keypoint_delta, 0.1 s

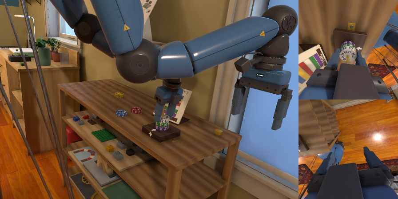R 283 193 523, 0 100 0, 63 0 -78, 94. L 81 324 803, -11 98 14, -80 -1 -60, 51. Base. Camera 399, 2 31 95, 100 -8 0

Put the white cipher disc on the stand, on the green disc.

R500500500 L500500500484500488517500513 B500500500
